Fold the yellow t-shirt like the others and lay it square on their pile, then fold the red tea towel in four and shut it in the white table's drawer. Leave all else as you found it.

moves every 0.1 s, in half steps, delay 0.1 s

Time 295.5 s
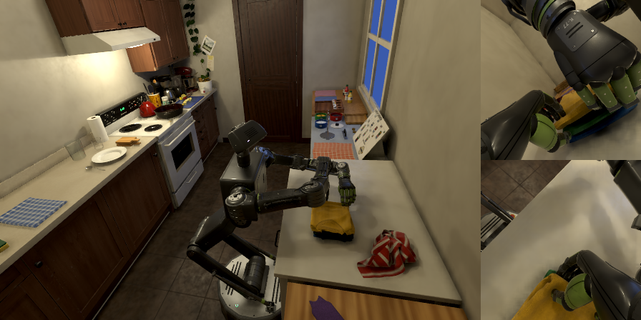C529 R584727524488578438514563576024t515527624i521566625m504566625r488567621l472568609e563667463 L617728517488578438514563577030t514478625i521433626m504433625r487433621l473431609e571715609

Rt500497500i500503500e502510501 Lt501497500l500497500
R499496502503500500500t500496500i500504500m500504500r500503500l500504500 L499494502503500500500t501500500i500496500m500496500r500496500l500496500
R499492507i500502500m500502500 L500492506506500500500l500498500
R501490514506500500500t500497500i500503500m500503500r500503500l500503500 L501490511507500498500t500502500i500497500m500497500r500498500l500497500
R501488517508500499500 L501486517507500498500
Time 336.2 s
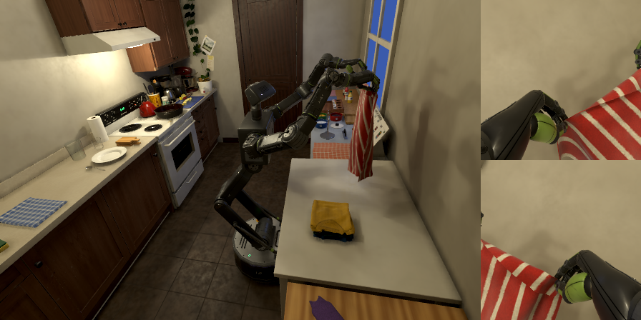C529 R647589550564575517577436496000t516545622i521558626m504554624r488552621l472553609e552620506 L661589613550575456430564530000t515458623i522446625m505446625r487451622l472448609e600624690

hold
hold
hold
hold
hold
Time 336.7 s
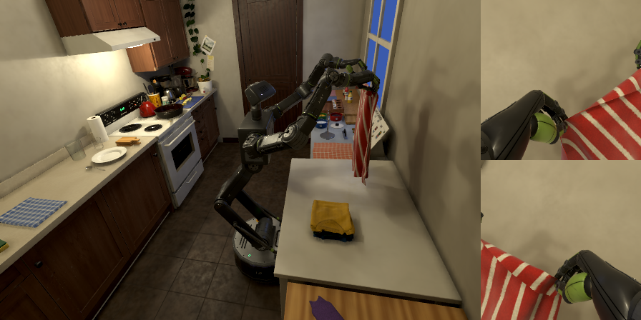C529 R647589550564575517577436496000t516545622i521558626m504554624r488552621l472553609e552620506 L661589613550575456430564530000t515458623i522446625m505446625r487451622l472448609e600624690

hold
hold
hold
hold
hold
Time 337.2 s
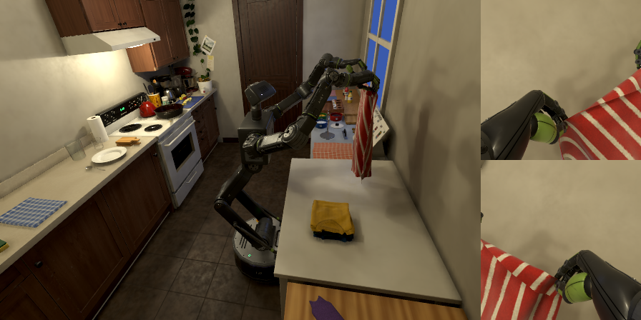C529 R647589550564575517577436496000t516545622i521558626m504554624r488552621l472553609e552620506 L661589613550575456430564530000t515458623i522446625m505446625r487451622l472448609e600624690

hold
hold
hold
hold
hold
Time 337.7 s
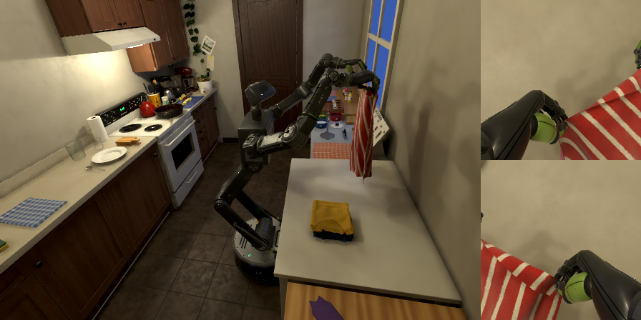C529 R647589550564575517577436496000t516545622i521558626m504554624r488552621l472553609e552620506 L661589613550575456430564530000t515458623i522446625m505446625r487451622l472448609e600624690

hold
hold
hold
hold
hold
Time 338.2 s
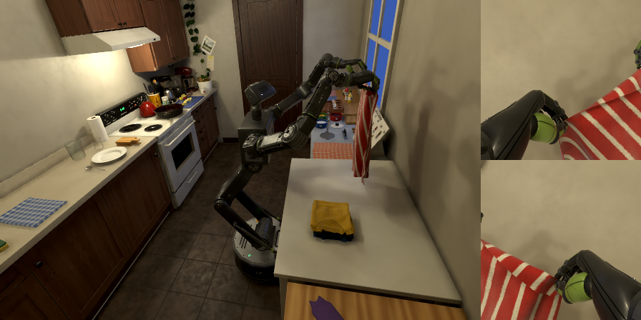C529 R647589550564575517577436496000t516545622i521558626m504554624r488552621l472553609e552620506 L661589613550575456430564530000t515458623i522446625m505446625r487451622l472448609e600624690

hold
hold
hold
hold
hold
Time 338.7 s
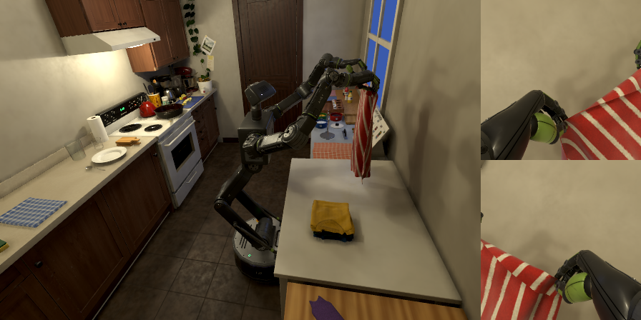C529 R647589550564575517577436496000t516545622i521558626m504554624r488552621l472553609e552620506 L661589613550575456430564530000t515458623i522446625m505446625r487451622l472448609e600624690

hold
hold
hold
hold
hold
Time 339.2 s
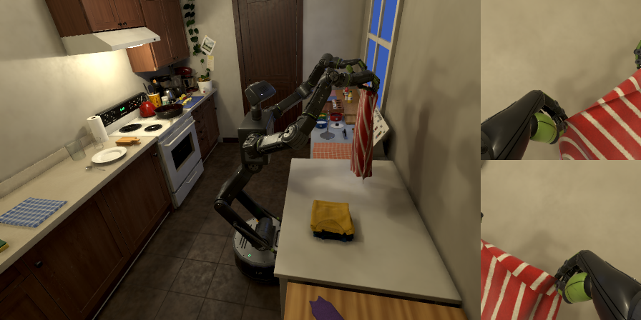C529 R647589550564575517577436496000t516545622i521558626m504554624r488552621l472553609e552620506 L661589613550575456430564530000t515458623i522446625m505446625r487451622l472448609e600624690

hold
hold
hold
hold
hold
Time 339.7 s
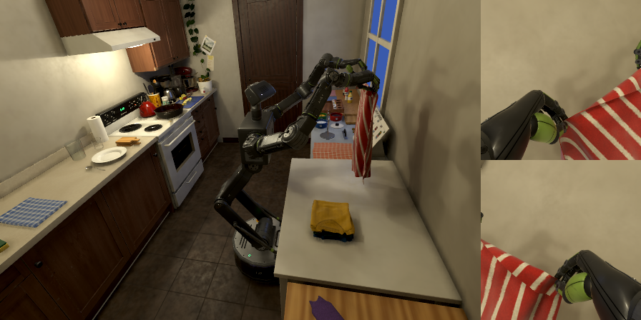C529 R647589550564575517577436496000t516545622i521558626m504554624r488552621l472553609e552620506 L661589613550575456430564530000t515458623i522446625m505446625r487451622l472448609e600624690

hold
hold
hold
hold
hold
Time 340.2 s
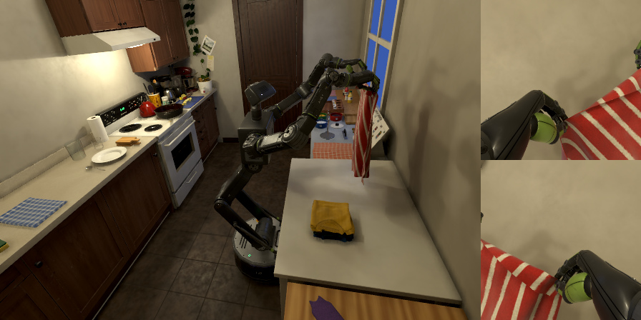C529 R647589550564575517577436496000t516545622i521558626m504554624r488552621l472553609e552620506 L661589613550575456430564530000t515458623i522446625m505446625r487451622l472448609e600624690

hold
hold
hold
hold
hold
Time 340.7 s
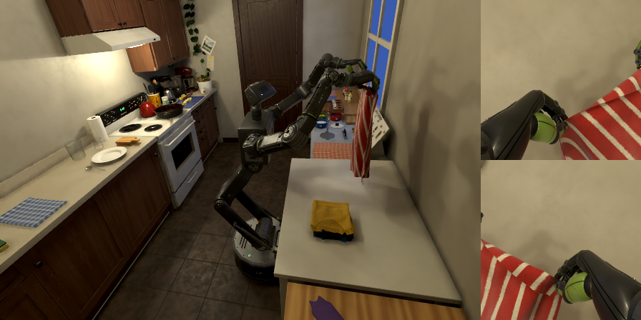C529 R647589550564575517577436496000t516545622i521558626m504554624r488552621l472553609e552620506 L661589613550575456430564530000t515458623i522446625m505446625r487451622l472448609e600624690

hold
hold
hold
hold
hold
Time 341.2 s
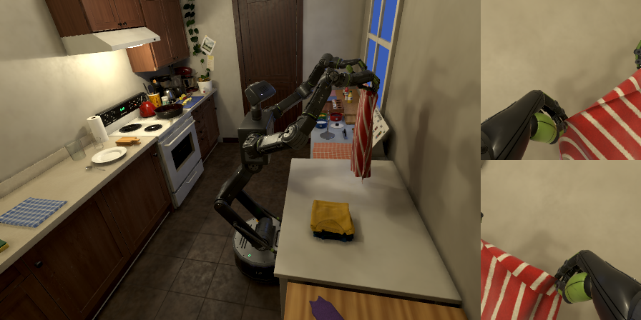C529 R647589550564575517577436496000t516545622i521558626m504554624r488552621l472553609e552620506 L661589613550575456430564530000t515458623i522446625m505446625r487451622l472448609e600624690

hold
hold
hold
hold
hold
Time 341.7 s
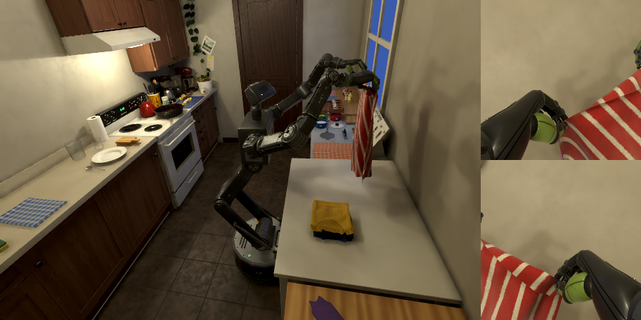C529 R647589550564575517577436496000t516545622i521558626m504554624r488552621l472553609e552620506 L661589613550575456430564530000t515458623i522446625m505446625r487451622l472448609e600624690

hold
hold
hold
hold
hold
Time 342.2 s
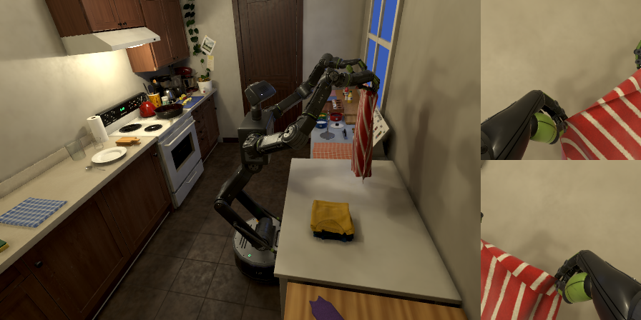C529 R647589550564575517577436496000t516545622i521558626m504554624r488552621l472553609e552620506 L661589613550575456430564530000t515458623i522446625m505446625r487451622l472448609e600624690

hold
hold
hold
hold
hold
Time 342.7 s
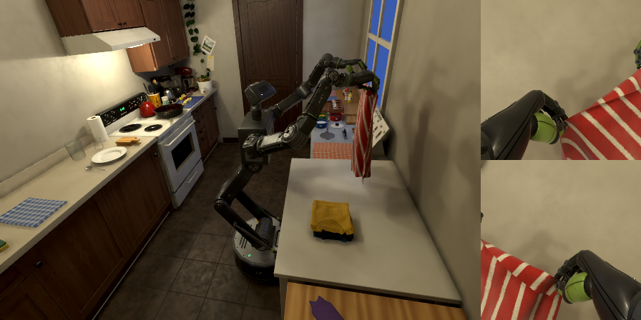C529 R647589550564575517577436496000t516545622i521558626m504554624r488552621l472553609e552620506 L661589613550575456430564530000t515458623i522446625m505446625r487451622l472448609e600624690

hold
hold
hold
hold
hold
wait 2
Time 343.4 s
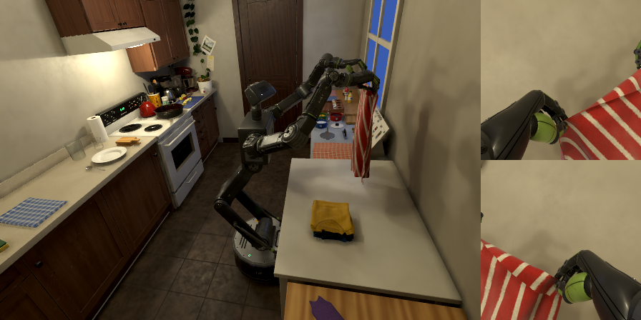C529 R647589550564575517577436496000t516545622i521558626m504554624r488552621l472553609e552620506 L661589613550575456430564530000t515458623i522446625m505446625r487451622l472448609e600624690

hold
R528498492500500494500 L529498493498500496500
R560500482499500492500 L561500484497500492500
R575506480498502490500 L575506480497500492500
R571506482499502489500 L574506481495500490500
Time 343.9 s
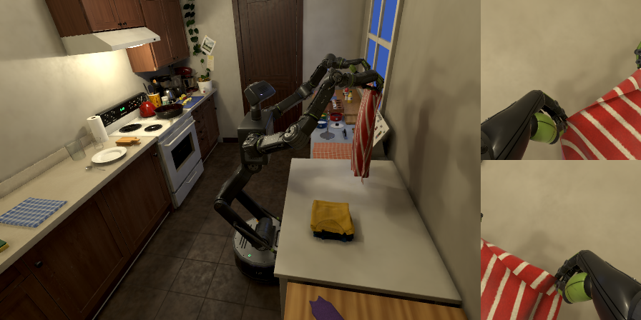C529 R653589549566573517575433496000t516545622i521558626m504554624r488552621l472553609e555621508 L668588611552573455432567529000t515458623i522446625m505446625r487451622l472448609e601625687

R562504482499500489500 L564504484496500489500
R555502484499500489500 L554504486496500489500
R550504488499502489500 L550504488495500490500
R547504488501502490500 L550506488495500490500
R546508486499502492500e522504527 L547510488497500492500
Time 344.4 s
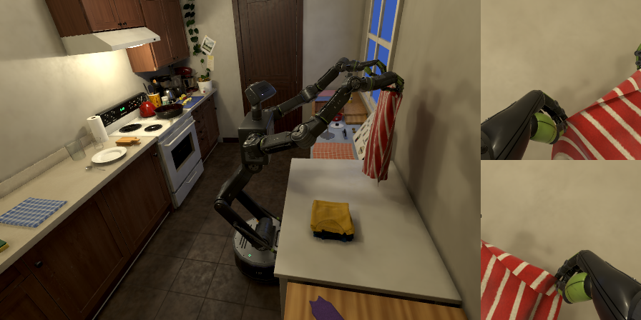C529 R671591544573567516568427496000t516545622i521558626m504554624r488552621l472553609e563624515 L686590606557567452437573528000t515458623i522446625m505446625r487451622l472448609e604627677

R543510489499500492500 L543510489497500492500
R540510490501500490500 L540510490497498492500
R538514490501502490500 L538514490497498492500
R533518492499502492500 L533518492497500492500
R529520493498500493500 L529522493495500493500
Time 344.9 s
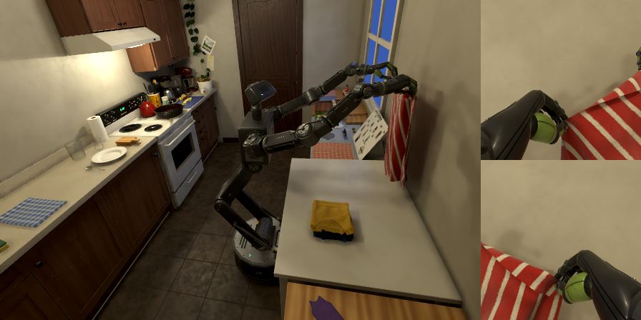C529 R684594541577561516562422496000t516545622i521558626m504554624r488552621l472553609e569626521 L699594603562561451443578525000t515458623i522446625m505446625r487451622l472448609e606629668

R522524495498500493500 L522524495497500495500
R513526498 L514528499
R501530498 L501530498
R493534502500500503500 L493532502500500503500
R487538502501500508500 L489538504503500508500e502516520
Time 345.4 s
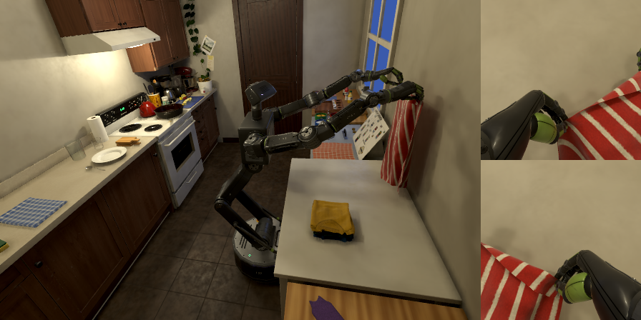C529 R690601539580558516559419496000t516545622i521558626m504554624r488552621l472553609e571631522 L706601601564558449446580524000t515458623i522446625m505446625r487451622l472448609e607634666

R486542504501500511500 L485544503505500510500
R485546505501500514500e491512482 L482544506505500512500
R482548506501500514500 L480548504505500512500
R475550508501500514500 L476550506505500512500
R469554508501500514500 L469552508507500514500
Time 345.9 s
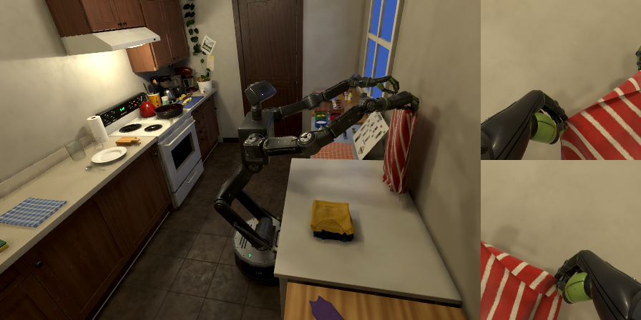C529 R687613540574566516567426496000t516545622i521558626m504554624r488552621l472553609e569635516 L702613602558566452438574527000t515458623i522446625m505446625r487451622l472448609e608639673

R460552510501500517500 L460552510505500515500i498510497
R453556512501500517500 L451556511505500515500
R447556516501498517500 L446558514508500515500m500504498
R445560516501498517500 L443558514508500515500t502484494i500511496
R442560516501500517500 L441560513507502516500m500505498e491518542
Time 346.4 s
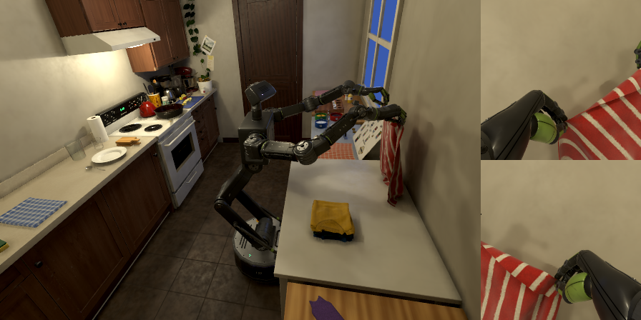C529 R677630543564575517577436495000t516545622i521558626m504554624r488552621l472553609e563642506 L692630605549575456429564531000t515458623i520446625m505446625r487451622l472448609e608647685

R445562516502500520500 L443562512507502516500l500501500
R445562516502498520500e474510475 L444560513507500516500r500501500
R445564516500498518500 L444564513509500518500t502484493
R445562516501500517500 L443564514509500518500
R442564516502500520500 L440564515507502516500
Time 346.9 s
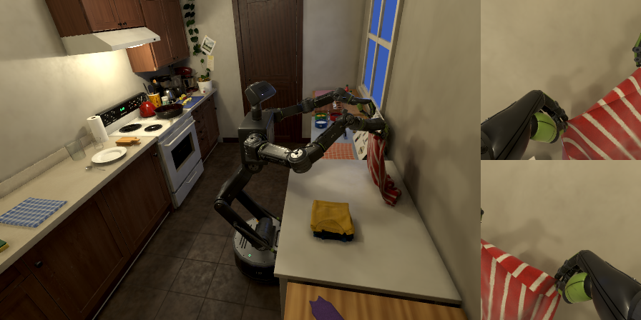C529 R661647546551584518586450495000t516545622i521558626m504554624r488552621l472553609e555646498 L676647608537584462421550534000t515458623i522445626m504446625r487451622l472449609e605653696

R442566516502500520500 L440564515507502516500
R440568518500500518500 L440566515509500518500
R439568516500500518500 L440566515509500518500
R440566515502498520500 L439566513507500516500e484516528
R442564516503498518500 L439564516507500516500i498512495e485512524
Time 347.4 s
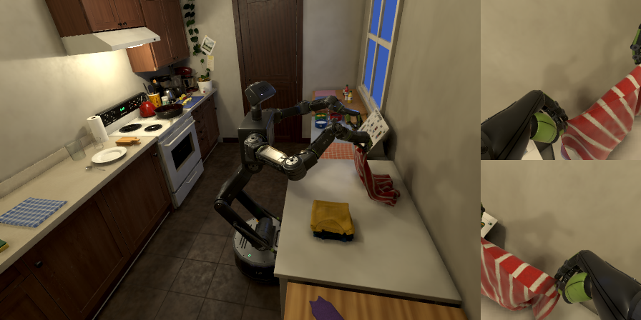C529 R645666550536592518593465493000t516545622i521558626m504554624r488552621l472553609e548652493 L660666612523592468414535537000t516458623i522445626m504446625r487452622l472449609e601659704

R440564518501500517500 L440564515507500516500e485514524
R439564516500500518500 L440564515507500516500
R442562516500500518500e484510491 L440562515507502516500
R442564516501500517500e482508490 L440562515507502516500
R442562516501500517500e482514493 L441562513507500516500
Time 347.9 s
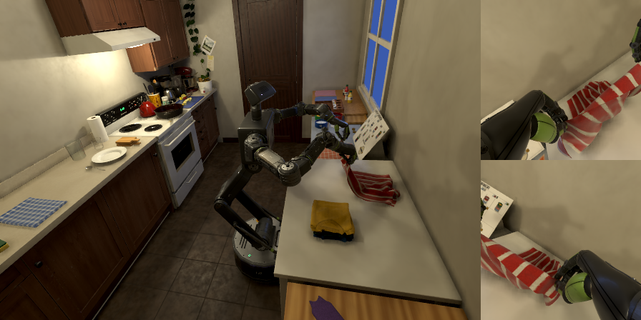C529 R628685554520596519598481493000t516545622i521558626m504554623r488552621l472553609e542656489 L643685617509596473410520539000t515458623i521445626m504446625r487452622l472449609e596663711

R440562515501500517500 L440562515507500516500
R443558514501498517500 L441556513508500515500
R440564515500500518500 L440564515507500516500m500505498
R442556516501500517500 L441556513505500515500
R442554516501500517500 L440554515507500514500
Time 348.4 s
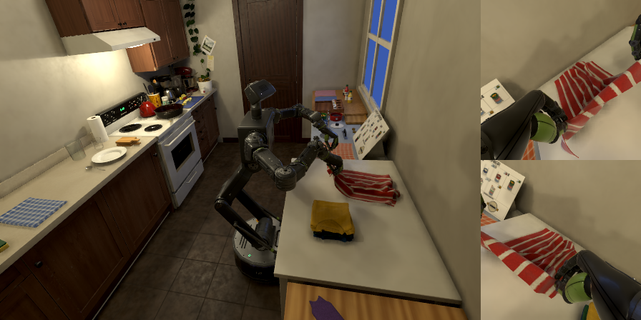C529 R612702558505598521600496493000t516545622i521558626m504554623r488552621l472553609e538661487 L627702620495598480408503540000t515458623i521445626m504447625r487452622l472449609e592667715

R440554515501500517500 L440552515508500515500
R440552515501500517500 L440550515507500516500
R442548516500500516500e496514499 L439548513505502515500
R440546518500500516500e497510497 L439546513507500514500
R439544516500498516500 L440544515507500514500
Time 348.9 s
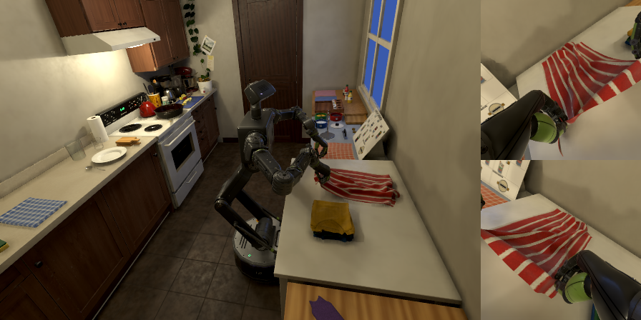C529 R596717562490597522599512493000t516545622i521558626m504554623r488552621l472553609e535666487 L610717624481597485409488540000t515457623i521445626m504447625r487452622l472449609e588673718

R439542516501498514500 L440542515507500514500
R439542516503500515500 L440542515507500514500e491510508
R440542515501500517500 L439540513507500514500
R443536514501500514500 L441534513505500512500
R464520509501500508500 L464520509503500508500
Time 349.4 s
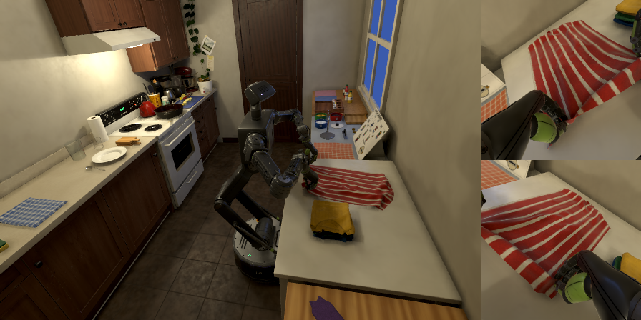C529 R579729567476594523596526494000t516545622i521558626m504554623r488552621l472553609e533671486 L594729628469595491411474538000t515457623i521445626m504447625r487452622l472449609e586677720

R487506502 L486506504
R497500500
hold
hold
hold
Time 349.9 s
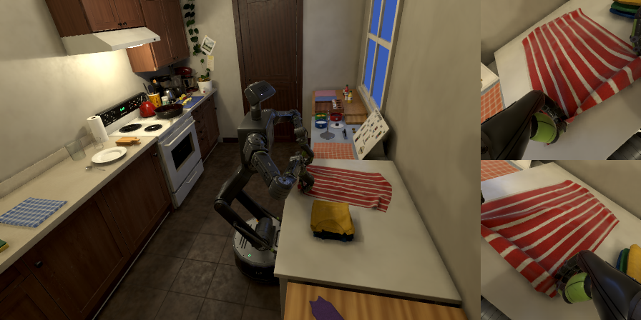C529 R574732568472593523595530494000t516545622i521558626m504554623r488552621l472553609e532673487 L589732630465594493412470538000t515457623i521445626m504447625r487452622l472449609e585679720

R500498500 L500498500
hold
L500498500
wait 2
L497508503501506496500
L496516505502512494500
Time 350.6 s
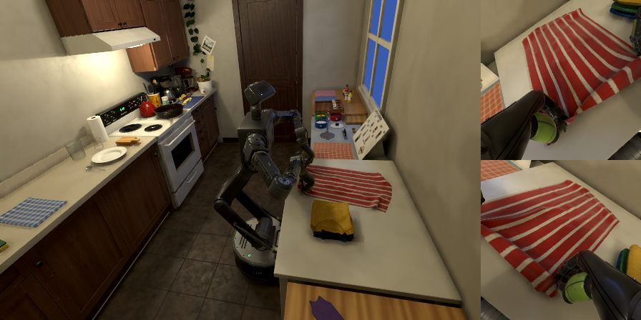C529 R574732568472593523595530494000t516545622i521558626m504554623r488552621l472553609e532673487 L589732629465594493412470538000t515457623i521445626m504447625r487452622l472449609e585679720

L496516505504514493500
L496510505504514493500
L495504503502512494500t502489496i499509497m500502498r500498500l500498500
L497500503502512494500t501501500i500500499m500496500r500492500l498492500
L497498503502512494500t500508501i500495499m500493500r500491500l499487501
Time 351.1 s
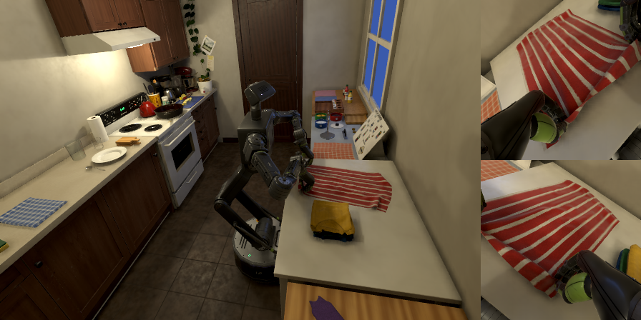C529 R574732568472593523595530494000t516545622i521558626m504554623r488552621l472553609e532673487 L589735631471596499416474547000t515458623i521445626m504447625r487451622l472449609e584680720

L497498503501512496500t500510501i500495499m500493500l500490500
L497498503501514496500t500513501i500491500m500492500r500492500l501493500
L499496504502516494500t500508501r500492500l501495499
L499492507501520493500t500505500m500495500r500492500l501495500
L501486511499522492500t500504500i500496500m500496500r500493500l500494500
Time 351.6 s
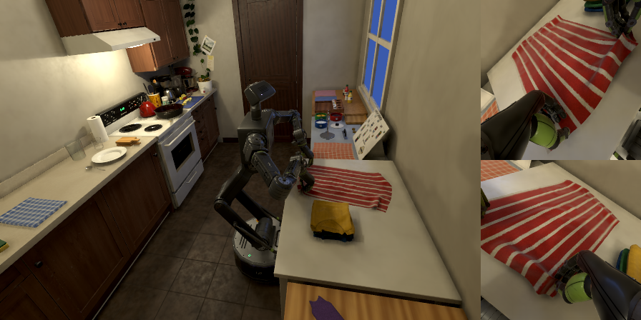C529 R574732568472593523595530494000t516545622i521558626m504554623r488552621l472553609e532673487 L589735632476597505421477557018t515470624i521437625m504437625r487439622l472436610e584679721

L504480514496526489500r500496500l500496500
L507478516493530489500t500504500i500496500m500497500r500496500l500496500
L509482518493530489500t500502500
L510486519493530489500
L509492518493528489500
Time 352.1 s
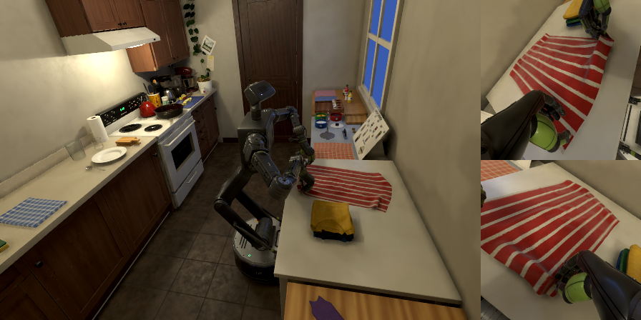C529 R574732568472593523595530494000t516545622i521558626m504554623r488552621l472553609e532673487 L591731635487599506437487576028t515475624i521431625m504432625r487431622l472429609e578673727

L507496516494524492500
L505500515494524492500
L507500516494524492500
L507500516494522492500
L507500514494520492500
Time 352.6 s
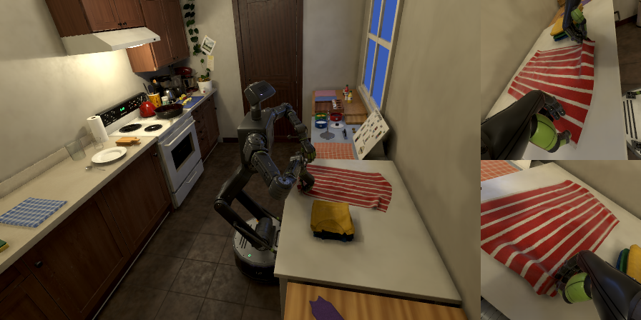C529 R574732568472593523595530494000t516545622i521558626m504554623r488552621l472553609e532673487 L594731640496600503456496590028t515475624i521431625m504432625r487430622l473429610e571668734

L503500508495512496500
hold
hold
L497498500
L497500500
L496512499
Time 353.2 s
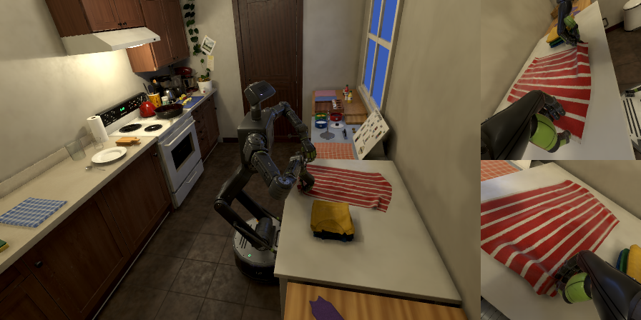C529 R574732568472593523595530494000t516545622i521558626m504554623r488552621l472553609e532673487 L596731642500600500465500594028t515475624i521431625m504432625r487430622l473429610e568666736

L495524496
L495526496
L496522499
L497518500
L498514499
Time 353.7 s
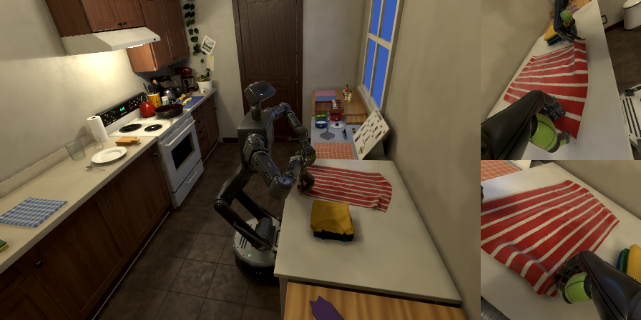C529 R574732568472593523595530494000t516545622i521558626m504554623r488552621l472553609e532673487 L595736641500600500465500594028t515475624i521431625m504432625r487430622l473429610e569668735

L498510499
L497506500
L497502500
hold
hold
L499504502i500501500r500501500
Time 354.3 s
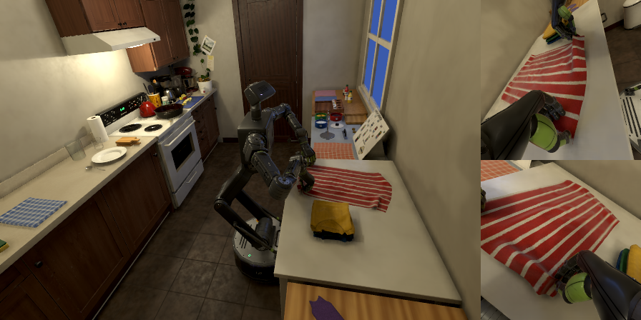C529 R574732568472593523595530494000t516545622i521558626m504554623r488552621l472553609e532673487 L595739641500600500465500594028t515475624i521431625m504432625r487430622l473429610e569669734

L499506502t500498500i500503500m500502500r500503500l500503500
L498506499t501493499m500501500r500505500l500505500
R500498500 L500506497t502485497i500506499m500503500
L500506497t502480495i500508498m500504499r500504500l500504500
L500506497t502484495i500508498m500504499
L500504497i499507498m500504499r500503500l500503500
L500504497t500495499m500503500r500503500l500503500
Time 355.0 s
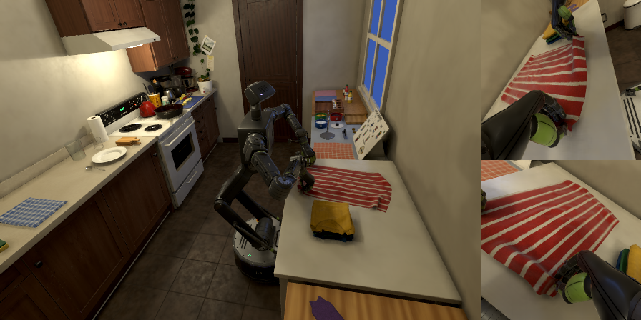C529 R574732568472593523595530494000t516545622i521558626m504554623r488552621l472553609e532672487 L595739640500600499465501594004t516457620i521439623m504437624r487436622l472434610e570670734

L501502498e508496497
L501502498i500503500m500502501r500502500l500502500
L503502497t500496499i500504500r500502500l500502500
L501502496t500495498i500505499m500502500r500503500l500503500
L501502496i500505499m500502500r500503500l500503500
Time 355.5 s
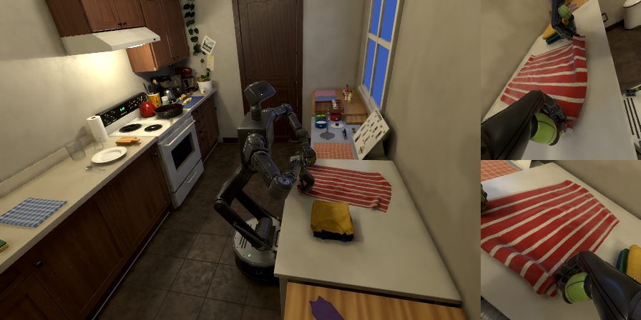C529 R574732568473593523595530494000t516545622i521558626m504554623r488552621l472553609e532673487 L596740639500600499465501594000t516455620i520443623m504441623r487440622l472438610e571670733

L501502496t501494498i500505499m500502500r500503500l500503500
L503502497
L503502497t501495498m500501500r500502500
Lt501493498i500504499m500501500l500501500
Ll500501500
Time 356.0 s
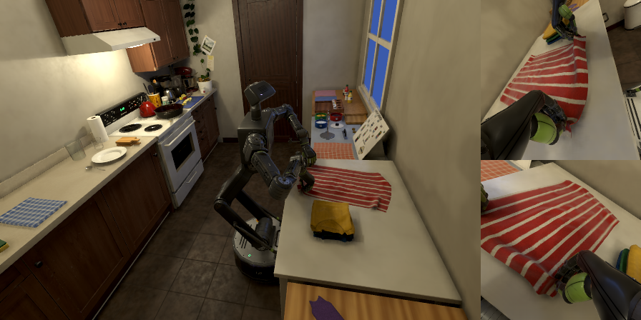C529 R574732568473593523595529494000t516545622i521558626m504554623r488552621l472553609e532673487 L596740638500600500465500594000t515453620i521445623m504444623r487444622l472442610e572670732

Li500505499m500501500r500501500
Lt502493497m500502500r500502500l500502500
Lt502492497i499506498
Lm500502500
Lr500501500
Lm500502500r500501500l501501500
L500502500t503491497i500506498
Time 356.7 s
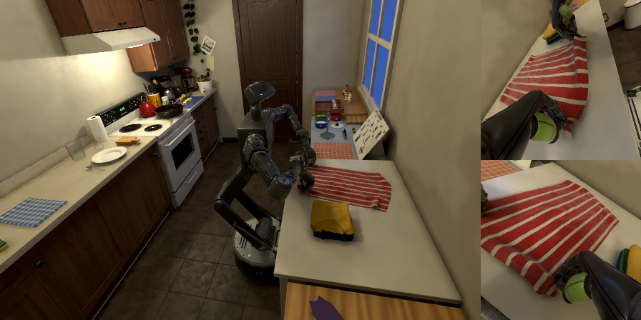C529 R574732568473593523595530494000t516545622i521558626m504554623r488552621l472553609e532673487 L596739638500600499465500594000t514453620i521445624m504446624r487446622l472444610e573671732

R497500497 L499494502503496503500r500501500
R495500496 L499484502505492504500i500507498l500501500
R494502495499500502500 L499478502503492505500t502491496m501502499r500502500
R492502494 L499476502505492507500i499509497l500501500
R492502494 L500476503505490507500m500503499l500501500
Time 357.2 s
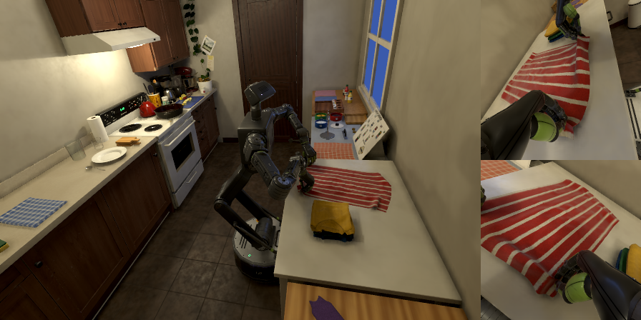C529 R574732567472593523595530494000t516545622i521558626m504554623r488552621l472553609e531672486 L596737638497600502461497592000t515451621i522444625m504446624r487447622l473446610e573670732

R494500495502500501500 L499478502503492505500t500506504i499503501m500502502r500505500l500505500
R495500496 L497486503502494504500
Li500505500m500503501r500500499l500501500
Lt501498499i500506498m500502499l500498499
L498498499t501495498i500506498m500503498
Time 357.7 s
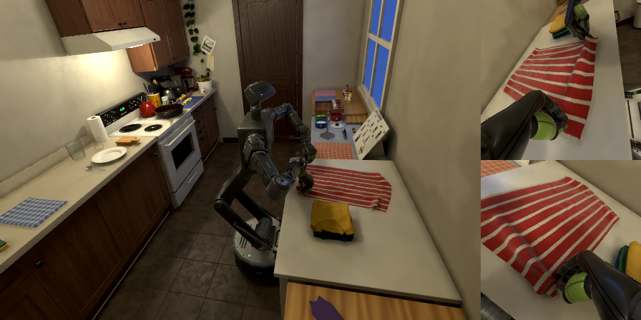C529 R573733566471593523595531494000t516545622i521558626m504554623r488552621l472553609e529672486 L596733639492600504455493589000t515457624i521445626m504448626r487452622l472450610e573669732

Lt501496499i500504499m500502499l500498500
hold
hold
Lt500497499 B493502500
B479505500
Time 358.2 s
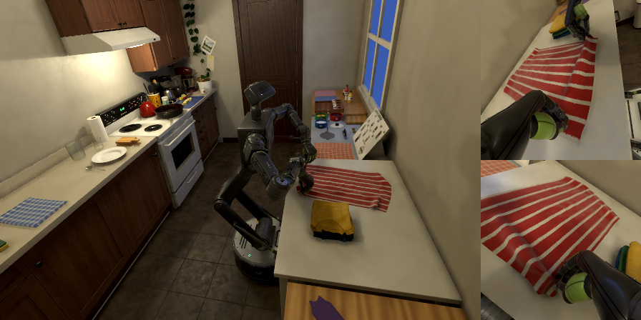C529 R573733566471593523595531494000t516545622i521558626m504554623r488552621l472553609e529672486 L596733639492600504455493589000t515456624i522447626m504450626r487449621l472447609e574669732

B464508500
B454510500
B450511500
B454511500
B465508500
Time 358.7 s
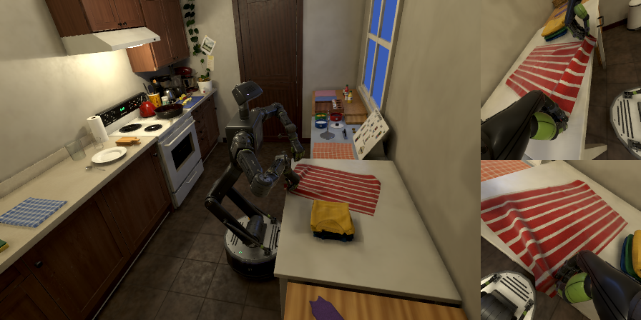C529 R552732576472593523595530494000t516545622i521558626m504554623r488552621l472553609e511672494 L574732649492600504455493589000t515457624i522447626m504450625r487449621l472447609e556668741

B480505500
hold
hold
hold
hold
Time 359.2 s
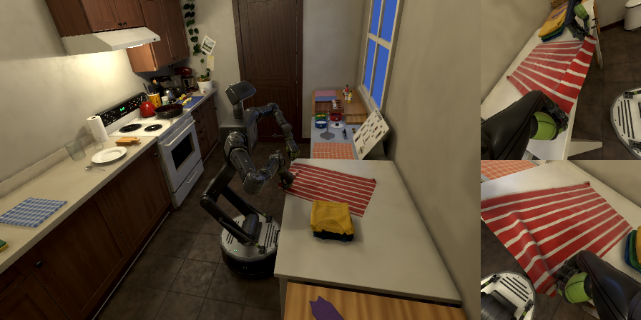C529 R547733579471593523595531494000t516545622i521558626m504554623r488552621l472553609e503672499 L570733652492600504456493589000t515457624i522447626m504450625r487449621l472447609e547669745

hold
hold
hold
hold
hold
